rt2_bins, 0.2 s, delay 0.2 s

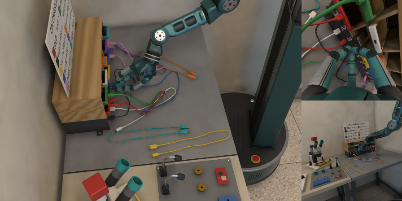R 538 272 101, 79 27 -56, 54 -73 42, 2, tips 0 -10 157, 6 4 151, -10 6 154. Base. Camera 245 1081 1058, 13 -61 -78, -99 -14 -6

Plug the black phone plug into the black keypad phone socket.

0 129 128 128 128 128 128 255 128 128 128 128 128 128 128 128 128 128 128 128
